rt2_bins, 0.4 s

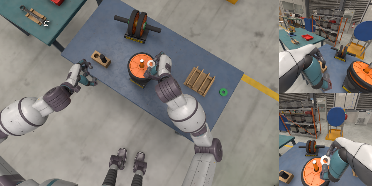R 714 -28 334, 18 50 -85, 94 -35 -1, 19, tips 25 31 134, 25 84 135, 8 55 78. L 614 264 300, 33 -51 -80, -84 -54 0, 29, tips 24 -24 133, 24 -92 135, 8 -54 93. Camera 408 -39 1154, 18 5 -98, 21 -98 -1

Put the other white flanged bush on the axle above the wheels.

0 139 153 127 107 156 127 246 128 128 128 128 128 128 128 128 128 128 128 128 128 128 128 191 128 128 128 128 128 128 128 128 128
